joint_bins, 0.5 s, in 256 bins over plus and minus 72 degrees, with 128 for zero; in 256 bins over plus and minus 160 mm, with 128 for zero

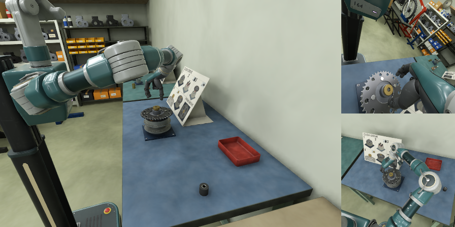R joints 111 30 -107 85 -35 76 101, 491 -2 201, 1 0 -100, -58 81 0, 65, tips 15 6 124, 24 85 126, 6 88 125, -10 40 67, -22 39 59. Torso joints 672. Base. Camera 310 -816 480, 28 87 -41, 95 -32 -3

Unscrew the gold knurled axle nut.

124 128 127 129 126 125 126 124 128 136 128 128 124 128 128 122 128 128 128 127 128 128 128 128 128 128 128
